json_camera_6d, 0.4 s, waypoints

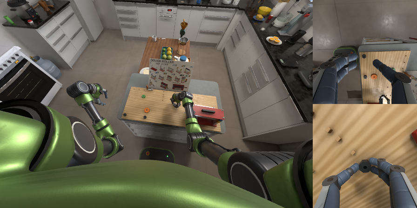R 176 3 1011, 0 47 88, 68 64 -34, 22, tips 0 -21 145, 12 18 147, -12 20 146. L -383 -30 768, 1 47 88, 26 -85 45, 36, tips 0 27 145, 12 -26 146, -12 -26 147. Base. Head 8 62. Camera 1825, 0 -47 -88
{"right": {"position": [0.176, 0.003, 1.011], "rotation": [0.729, -0.603, 0.324, 0.685, 0.645, -0.340], "gripper": 0.022, "thumb": [0.000, -0.021, 0.145], "index": [0.012, 0.018, 0.147], "middle": [-0.012, 0.020, 0.146]}, "left": {"position": [-0.383, -0.030, 0.768], "rotation": [-0.964, -0.231, 0.128, 0.264, -0.854, 0.448], "gripper": 0.036, "thumb": [0.000, 0.027, 0.145], "index": [0.012, -0.026, 0.146], "middle": [-0.012, -0.026, 0.147]}, "base": [0.000, 0.000, 0.000], "head": [0.133, 1.081]}

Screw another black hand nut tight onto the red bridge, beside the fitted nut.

{"right": {"position": [0.179, -0.048, 0.960], "rotation": [0.729, -0.603, 0.324, 0.684, 0.645, -0.340], "gripper": 0.006, "thumb": [0.000, -0.012, 0.142], "index": [0.012, 0.012, 0.144], "middle": [-0.012, 0.013, 0.145]}, "left": {"position": [-0.383, -0.030, 0.768], "rotation": [-0.964, -0.231, 0.128, 0.264, -0.854, 0.448], "gripper": 0.036, "thumb": [0.000, 0.028, 0.145], "index": [0.012, -0.026, 0.146], "middle": [-0.012, -0.026, 0.146]}, "base": [0.000, 0.000, 0.000], "head": [0.133, 1.081]}
